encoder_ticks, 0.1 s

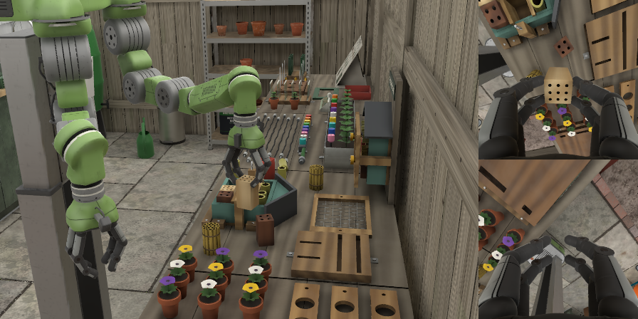R joints 61 -13 88 37 121 147 -165, 293 -574 207, 1 1 -100, -71 -70 -1, 20, tips 19 -18 147, 18 18 147, -18 18 146, -18 -18 147. L joints -37 26 52 33 124 143 -39, 516 -136 222, 1 0 -100, 94 -34 1, 40, tips 18 28 146, 18 -28 146, -18 -28 146, -18 28 146. Torso joints 816. Base. Camera 753 -1432 771, -18 92 -35, 98 18 -3
2741,1896,3052,2472,3429,3718,174,20,19,-18,147,18,18,147,-18,18,146,-18,-18,147,1624,2341,2639,2425,3461,3670,1607,40,18,28,146,18,-28,146,-18,-28,146,-18,28,146,816,0,0,2048

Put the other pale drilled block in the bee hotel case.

2741,1895,3052,2473,3430,3717,174,20,19,-18,147,18,18,147,-18,18,147,-18,-18,147,1659,2193,2812,2434,3383,3766,1539,25,18,19,144,18,-14,142,-18,-12,142,-18,12,142,816,0,0,2048
